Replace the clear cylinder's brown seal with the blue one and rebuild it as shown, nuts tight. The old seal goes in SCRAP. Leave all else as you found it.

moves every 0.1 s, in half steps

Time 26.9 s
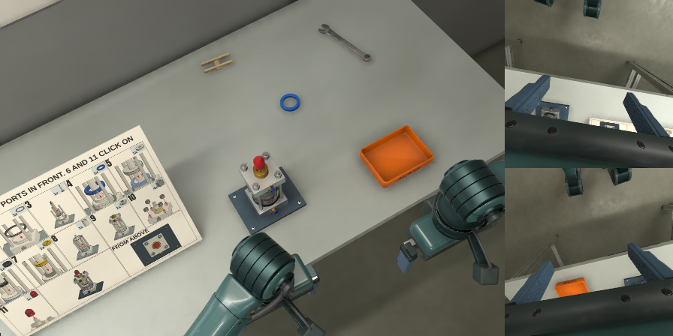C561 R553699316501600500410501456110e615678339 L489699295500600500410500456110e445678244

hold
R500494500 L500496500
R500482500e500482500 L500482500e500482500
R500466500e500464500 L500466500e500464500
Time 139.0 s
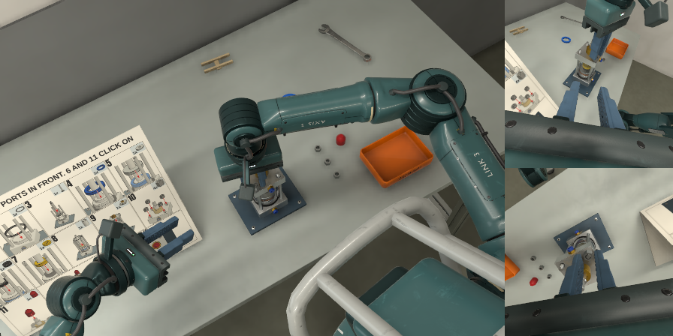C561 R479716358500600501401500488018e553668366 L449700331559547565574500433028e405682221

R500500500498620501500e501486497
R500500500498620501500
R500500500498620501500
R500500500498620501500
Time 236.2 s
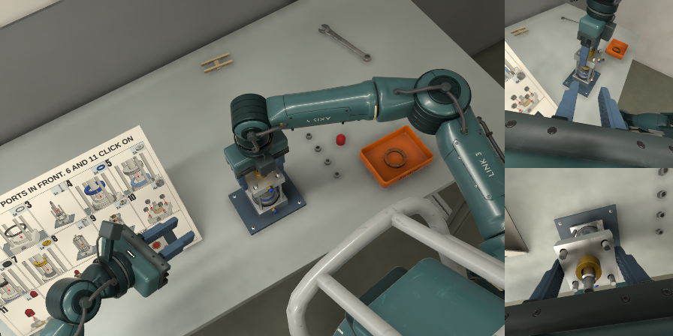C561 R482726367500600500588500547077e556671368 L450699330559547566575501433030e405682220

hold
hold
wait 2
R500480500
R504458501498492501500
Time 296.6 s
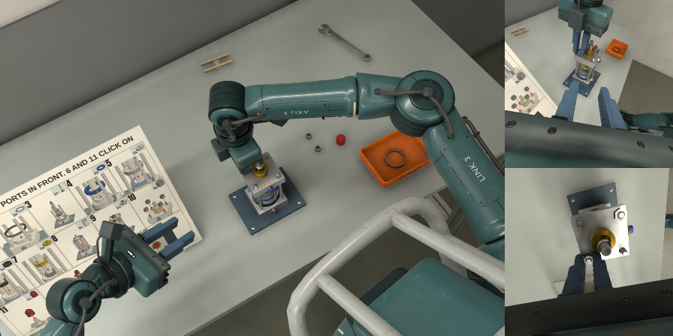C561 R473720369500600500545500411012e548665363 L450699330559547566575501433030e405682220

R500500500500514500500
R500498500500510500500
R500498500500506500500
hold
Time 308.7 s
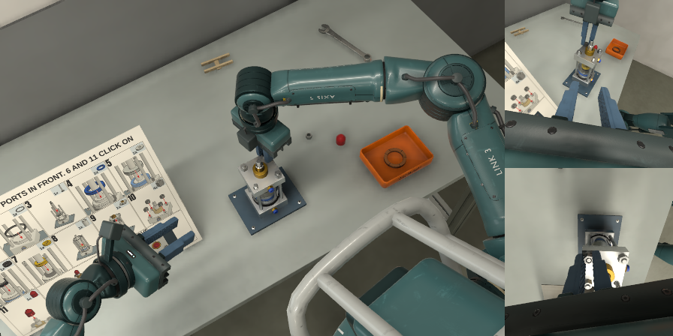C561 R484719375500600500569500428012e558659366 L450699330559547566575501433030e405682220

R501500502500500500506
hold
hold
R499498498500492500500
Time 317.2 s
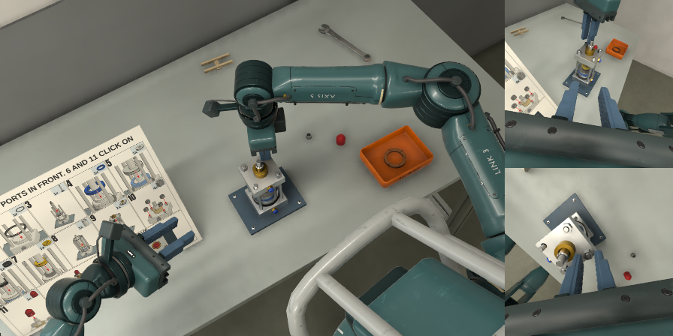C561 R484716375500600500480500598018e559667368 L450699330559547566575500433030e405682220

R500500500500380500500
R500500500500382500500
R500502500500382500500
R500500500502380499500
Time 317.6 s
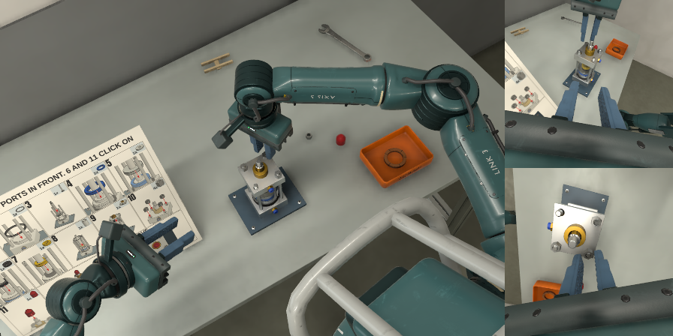C561 R484716375500600500413500549018e558669368 L450699330559547566575501433030e405682220

R500500500502380499500
R500500500502382499500
R500500500500382500500
R500500500500380500500
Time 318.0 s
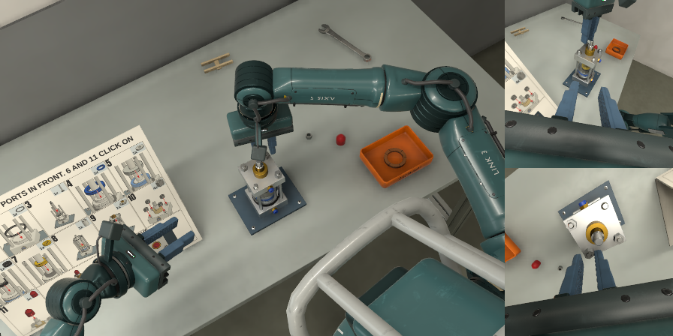C561 R484716375500600500406500467018e558670368 L450699330559547566575501433030e405682220

R500500500500380500500
R500500500502380499500
R500508500502402499500
R500520500500438500500
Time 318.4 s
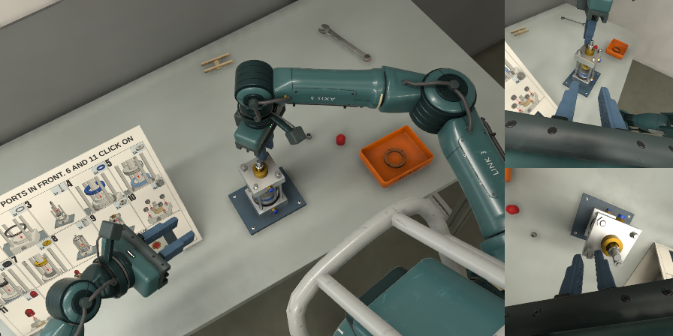C561 R484716375500600500459500409018e558672368 L450699330559547566575501433030e405682220

R500524500500470500500
hold
hold
R500500500500500500500
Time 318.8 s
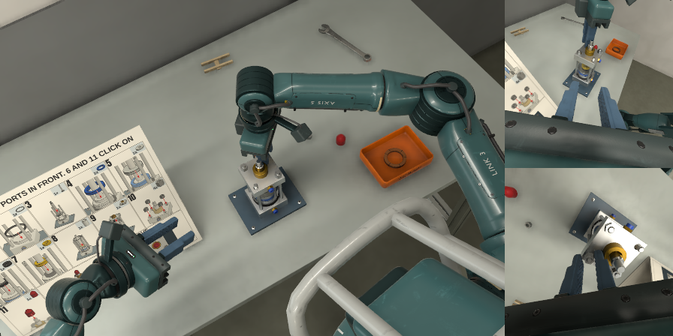C561 R484720375500600500472500404018e558674369 L450699330559547566575501433030e405682220

hold
hold
R500500500500500500482
hold
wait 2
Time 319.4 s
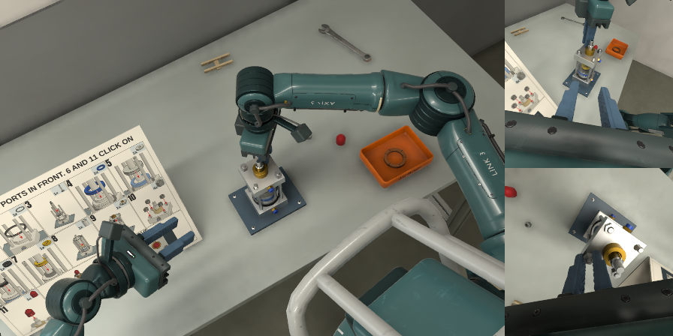C561 R484720375500600500472500404012e558674369 L450699330559547566575501433030e405682220

R501500502500526500500e502490499
R501500502500570500500
R500500500500604500500
R500500500500616500500
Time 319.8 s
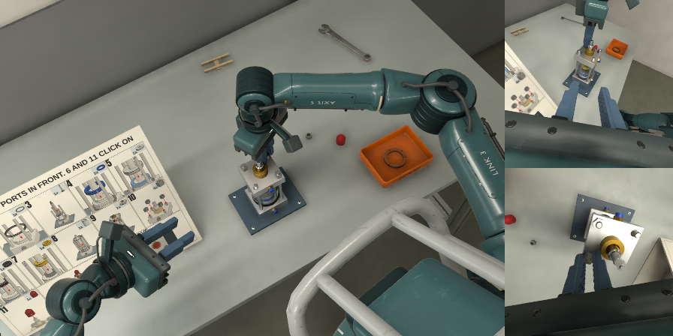C561 R484720375500600500435500424012e559672369 L450699330559547566575501433030e405682220

R500500500498618501500
R500500500498616501500
R500500500498616501500
R500500500500618500500
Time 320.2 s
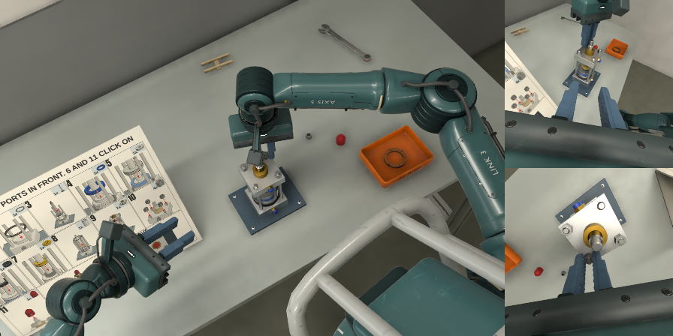C561 R484720375500600500400500497012e559672369 L450699330559547566575501433030e405682220

R500500500498618501500
R500500500498616501500
R500500500500616500500
R500500500500616500500
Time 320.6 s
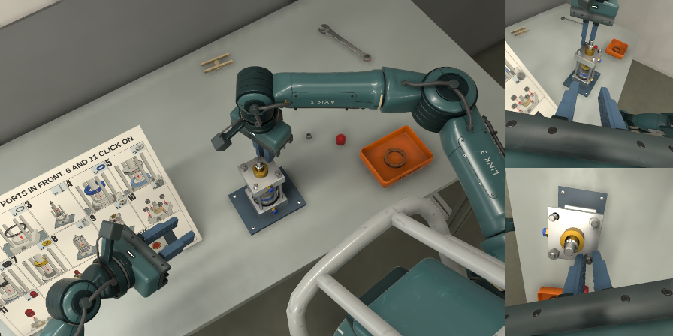C561 R484720375500600500431500573012e559671368 L450699330559547566575501433030e405682220

R498500501500616500500e501488497
R498500501498616501500
R498500501498618501500
R498500501500616500500
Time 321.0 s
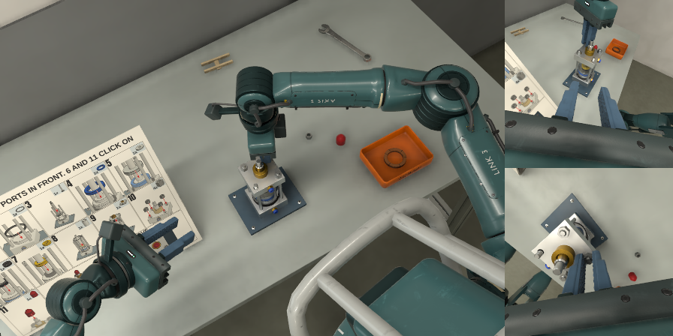C561 R484720375500600500508500600012e559669368 L450699330559547566575501433030e405682220

R498500501500616500500
R498500501500616500500
R499500503501618502500
R499500503501618502500
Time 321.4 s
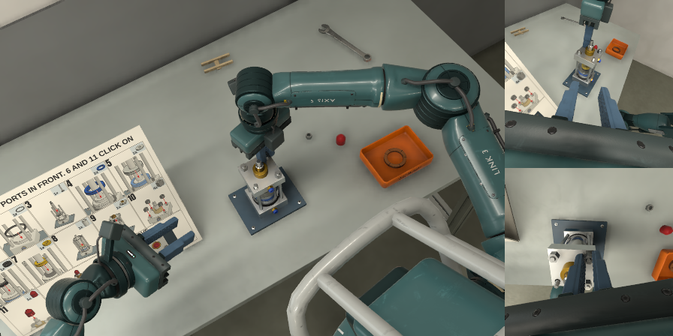C561 R484720375500600500579500561012e559668368 L450699330559547566575501433030e405682220

R499500503500618500500
R499500503498618501500e499484496
R499500503498616501500
R499500503500616500500
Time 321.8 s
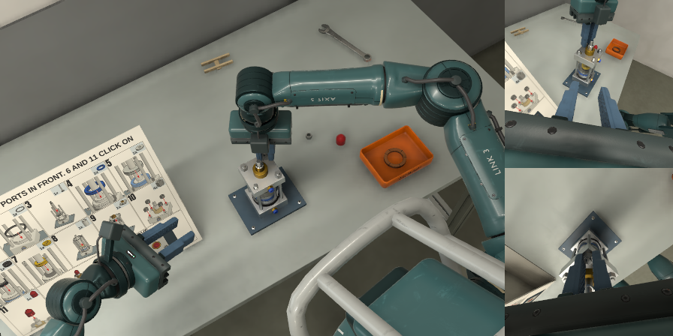C561 R484720375500600499598500482012e559665367 L450699330559547566575501433030e405682220

R499500503500616500500
R499500503500618500500
R501500502500592500500
R501500502500548500500
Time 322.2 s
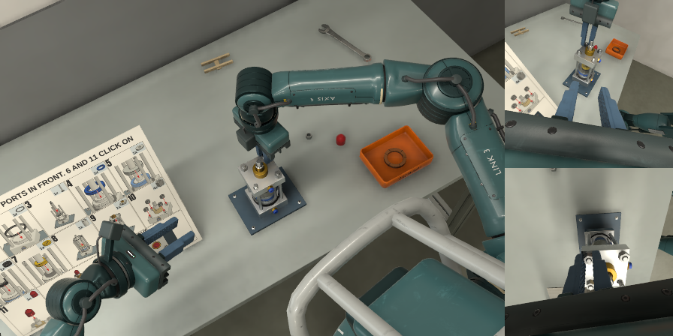C561 R484720375500600500557500418012e559663367 L450699330559547566575501433030e405682220

hold
hold
hold
R501500502500500500514
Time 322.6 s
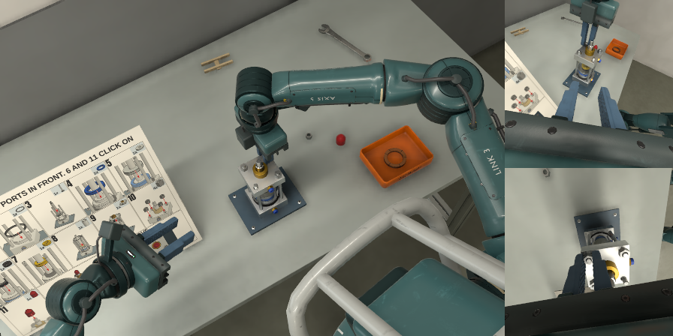C561 R484720375500600500552500415012e559663367 L450699330559547566575501433030e405682220

R501500502500500500506
hold
hold
R499492498500474500500
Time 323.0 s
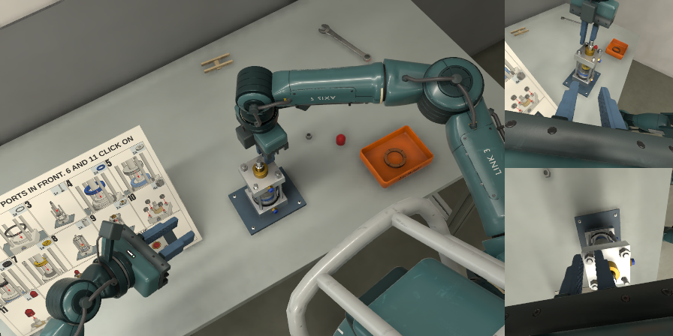C561 R484720375500600500552500415018e559663367 L450699330559547566575501433030e405682220

R500478500500428500500
R500474500502392499500
R500486500502384499500
R500496500502384499500
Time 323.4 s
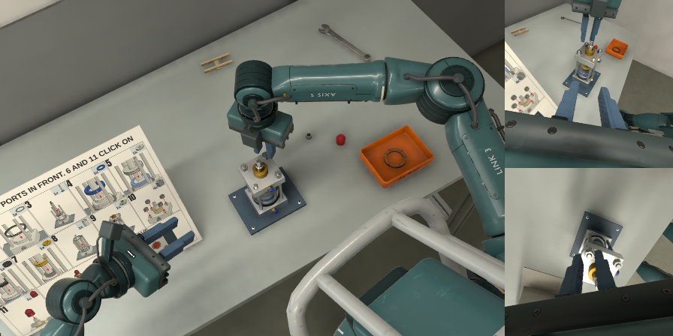C561 R484716375500600500589500454018e559663367 L450699330559547566575501433030e405682220

R500500500500386500500
R500500500500384500500
R500502500500382500500
R500500500502384499500
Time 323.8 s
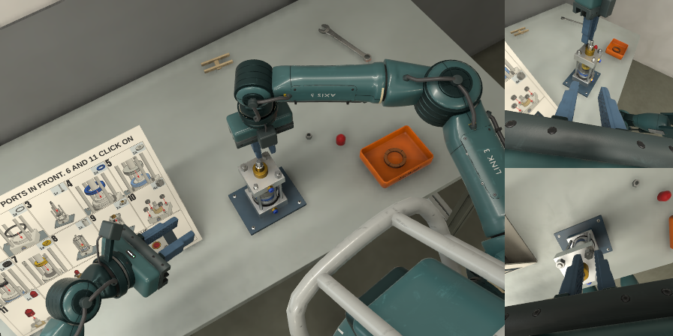C561 R484716375500600500590500544018e559666367 L450699330559547566575501433030e405682220

R500500500502386499500
R499500498500386500500
R499502498500384500500
R500500500500384500500
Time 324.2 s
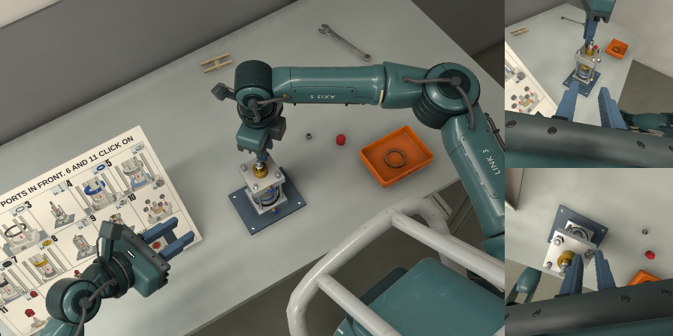C561 R484716375500600500529500596018e558668368 L450699330559547566575501433030e405682220

R500500500502384499500
R500500500502384499500
R500500500500384500500
R500500500500384500500e500498500
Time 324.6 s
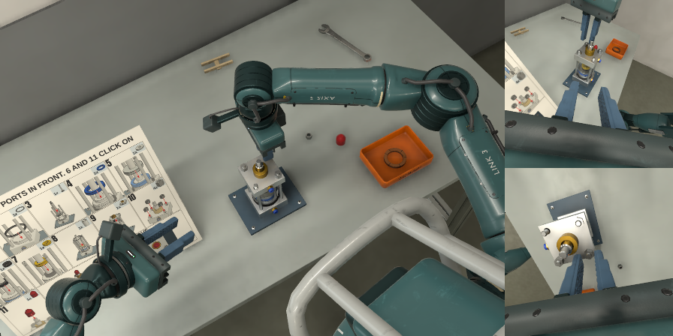C561 R484716375500600500448500585018e558669368 L450699330559547566575501433030e405682220

R500500500500386500500
R500508500500382500500
R500522500500380500500
R501526502502406499500
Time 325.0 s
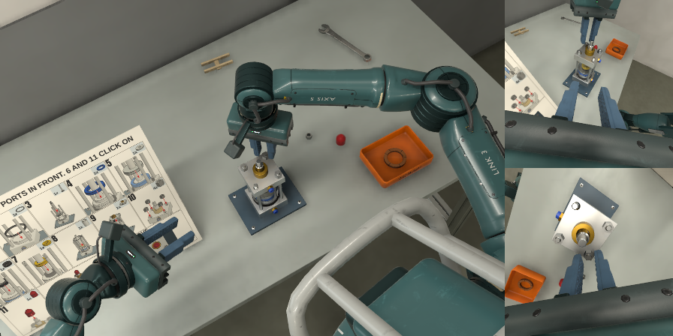C561 R484718375500600500402500519018e558671368 L450699330559547566575501433030e405682220

R500514500500452500500
R500504500500486500500
hold
hold
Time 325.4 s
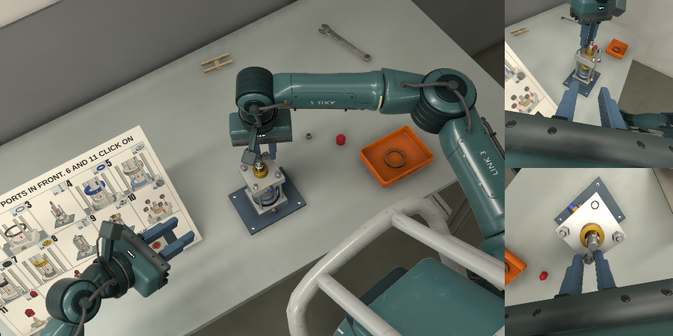C561 R484720375500600500400500497018e558672369 L450699330559547566575501433030e405682220

R500500500500502500482
hold
hold
hold
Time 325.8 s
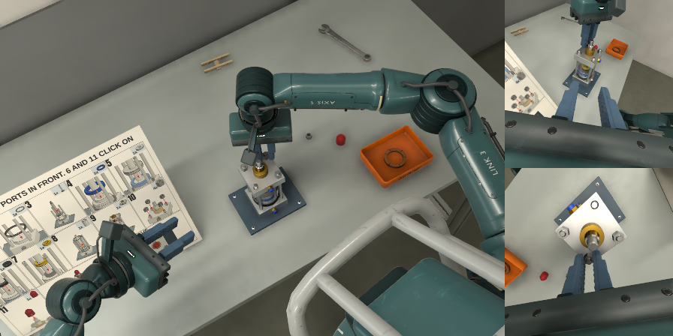C561 R484720375500600500400500497013e559672369 L450699330559547566575501433030e405682220

hold
hold
R500500500500524500500
R500500500500568500500
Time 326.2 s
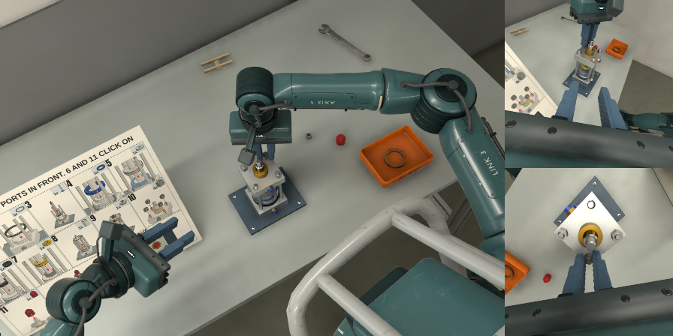C561 R484720375500600500400500510012e559672369 L450699330559547566575501433030e405682220

R500500500500602500500
R500500500498614501500
R500500500498616501500
R500500500500616500500
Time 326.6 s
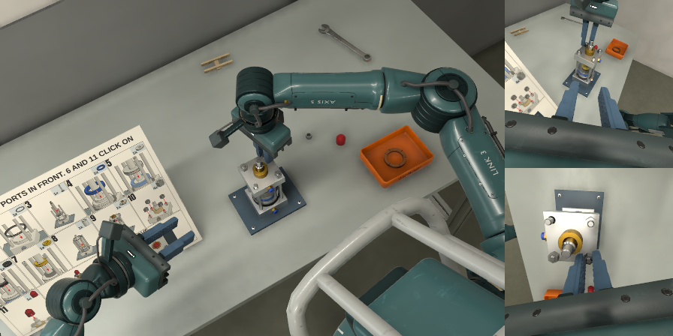C561 R484720375500600500438500579012e559671369 L450699330559547566575501433030e405682220

R498500501500618500500
R498500501500618500500
R498500501500616500500
R498500501500616500500
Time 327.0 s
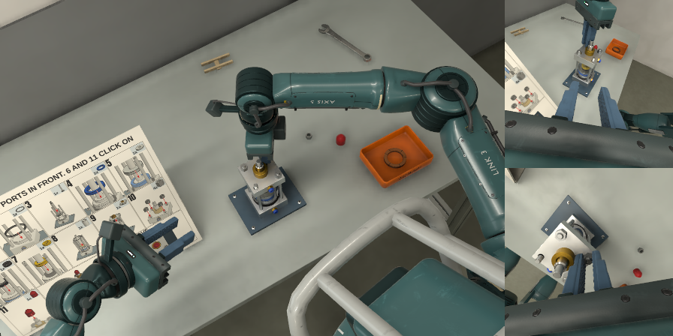C561 R484720375501600500507500600012e558670368 L450699330559547566575501433030e405682220

R498500501501616502500e506486498
R498500501499616503500
R498500501498616501500
R499500503498616501500
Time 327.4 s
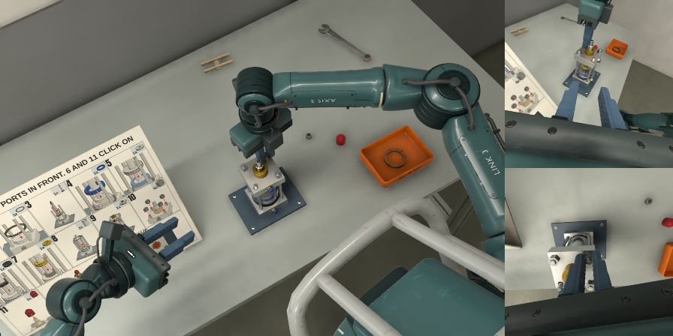C561 R484720375500600500579500562012e559668368 L450699330559547566575501433030e405682220

R499500503500602500500
R499500503500580500500
R499500503500556500500
R499500503500540500500
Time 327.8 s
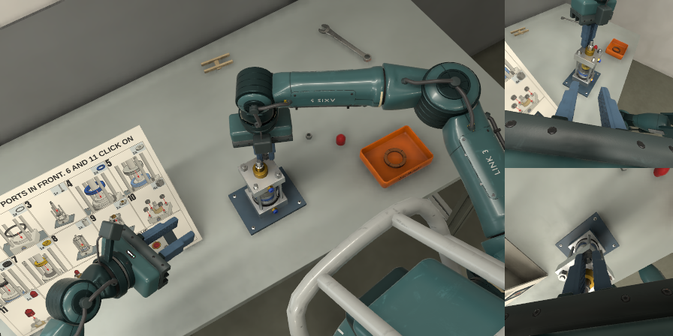C561 R484720375500600500600500504012e559667368 L450699330559547566575501433030e405682220

R499500503500530500500
R499500503500522500500
R499500503501516502500
R499500503501512502500
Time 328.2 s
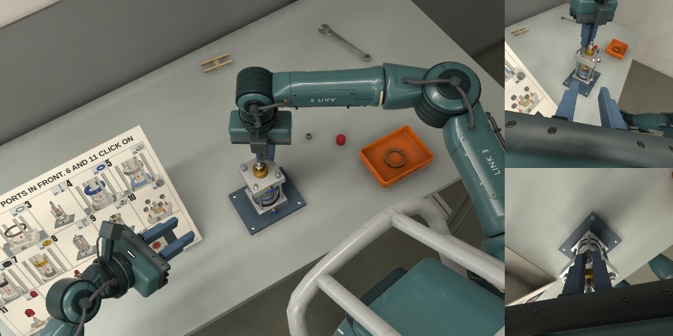C561 R484720375500600499599500490012e559667368 L450699330559547566575501433030e405682220

R501500502500508500500
hold
hold
R498500501502502499514
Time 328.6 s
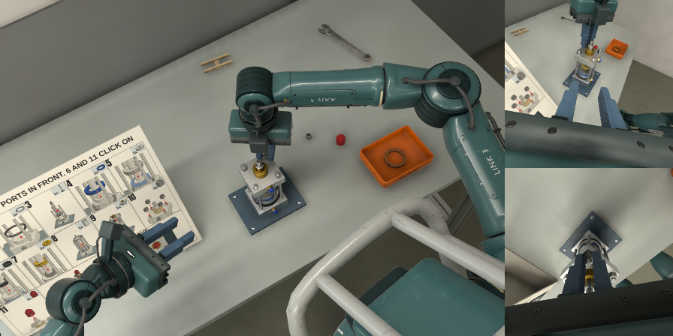C561 R484720375500600499599500488013e559667368 L450699330559547566575501433030e405682220

R498500501502502499506
R500500500
hold
hold
hold
